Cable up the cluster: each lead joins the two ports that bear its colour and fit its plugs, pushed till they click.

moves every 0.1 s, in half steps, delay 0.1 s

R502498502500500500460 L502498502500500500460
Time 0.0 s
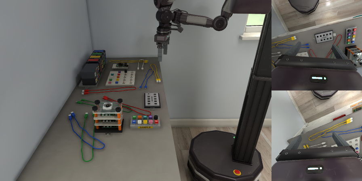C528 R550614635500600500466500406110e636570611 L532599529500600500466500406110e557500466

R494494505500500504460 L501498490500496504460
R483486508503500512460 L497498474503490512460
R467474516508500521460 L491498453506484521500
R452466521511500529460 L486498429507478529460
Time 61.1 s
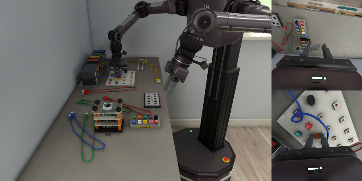C528 R461657597500600500584500446026e508549640 L524601430462593499500499400040e624538427

hold
R502498502500500500485
hold
hold
hold
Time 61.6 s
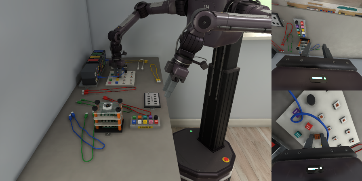C528 R461658598500600500584500446026e508549640 L524601430462593499500499400040e624538427

hold
hold
hold
hold
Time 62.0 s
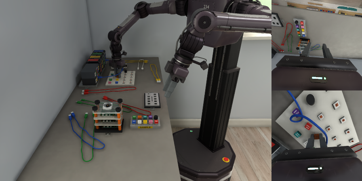C528 R461658597501600500584500446017e508549640 L524601430462593499500499400040e624538427

hold
hold
R502496502500490502500
R502494502500480502500
R502494502500474500500
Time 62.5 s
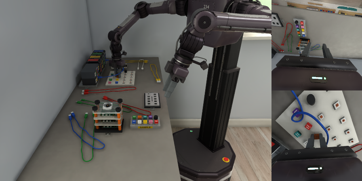C528 R461658598500600500586500449017e508549641 L524601430462593499500499400040e624538427

R502496500500470500500
R502498500500470500500
R502498500500470500500
R502498500500468500500
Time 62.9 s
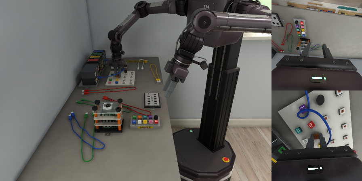C528 R461657598500600500595500468017e508548641 L524601430462593499500499400040e624538427

R502500500500470500500
R502500500500474502500
R502502500500478502500
R502500500500488500500
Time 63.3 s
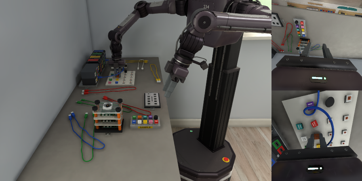C528 R461657598499600500600501491017e508548640 L524601430462593499500499400040e624538427

R502500500500496500510
R502498502500500500507
hold
hold
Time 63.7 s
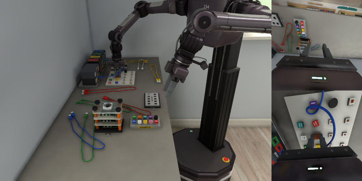C528 R461658598499600500600501496023e508548640 L524601430462593499500499400040e624538427

R502496500
R502484500
R502468500
R502458502
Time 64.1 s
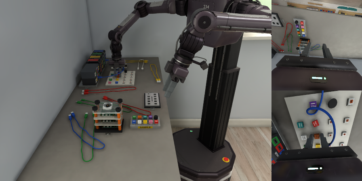C528 R461656598500600500600501496024e508548641 L524601430462593499500499400040e624538427

R502456502
R502460500
R502466500
R504482500
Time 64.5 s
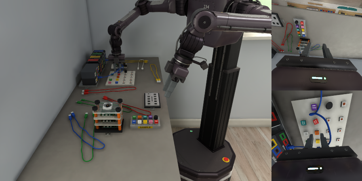C528 R461646597499600500600501496024e510544644 L524601430462593499500499400040e624538427

R502494500
hold
R502498502
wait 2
R502478500e496488496
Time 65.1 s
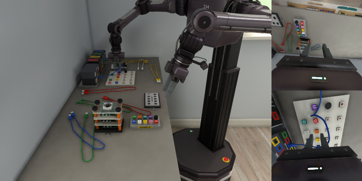C528 R461645598499600500600501496024e510544644 L524601430462593499500499400040e624538427

R502456502
R509434511498494500500
R519426526496486500500
R536448556494470501500
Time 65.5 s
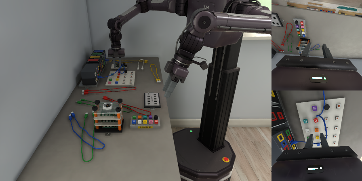C528 R461637598499600500600501498024e512541647 L524601430462593499500499400040e624539427

R553478583494456499500
R561494596494450497500
R560498594492450497500
R560498592492450497500
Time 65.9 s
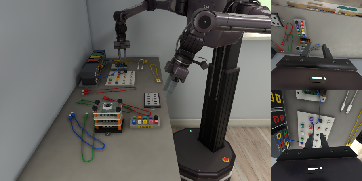C528 R471629615501600495596501527024e527541662 L524601430462593499500499400040e624539427

R560496592491448495500
R560496592493448495500
R562498594493448495500e559488524
R560498594495450494500
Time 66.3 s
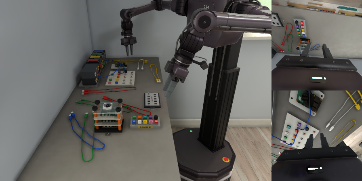C528 R485629635507599490579501562024e544543672 L524601430462593499500499400040e624539427

R560500594495450492500
R560508592495450492500
R560516592497452494500
R558528588499456494500e493422491
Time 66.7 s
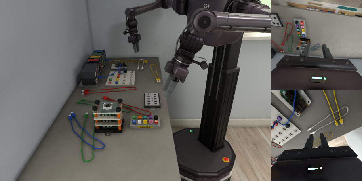C528 R499630659517598490546501589024e557539675 L524601430462593499500499400040e624538427

R553542581499460494500
R550562575499460492500
R543574564499468494500
R524562532500486498500
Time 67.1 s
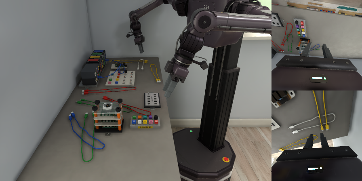C528 R509641675524597495521500598024e552530673 L524601430462593499500499400040e624539427

R507542507
R504520500
R504504500
hold
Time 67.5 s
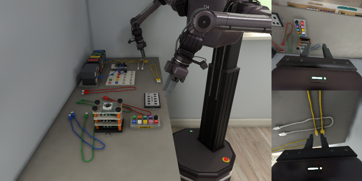C528 R511649677524597495518500598024e549532673 L524601431462593499500499400040e624539427

hold
R502498500500498500494
R504502498
R504508496500498500500
